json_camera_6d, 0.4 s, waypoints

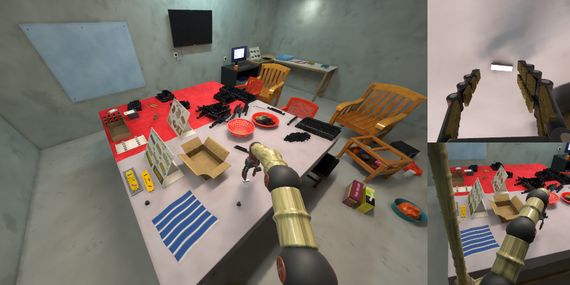R 263 247 1063, 0 76 65, -95 21 -25, 68. Base. Camera 973, 0 -75 -66
{"arm": {"position": [0.263, 0.247, 1.063], "rotation": [0.321, 0.614, -0.721, -0.947, 0.207, -0.245], "gripper": 0.068}, "base": [0.000, 0.000, 0.000]}

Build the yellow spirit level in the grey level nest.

{"arm": {"position": [0.254, 0.284, 1.103], "rotation": [0.187, 0.645, -0.741, -0.982, 0.122, -0.141], "gripper": 0.068}, "base": [0.000, 0.000, 0.000]}
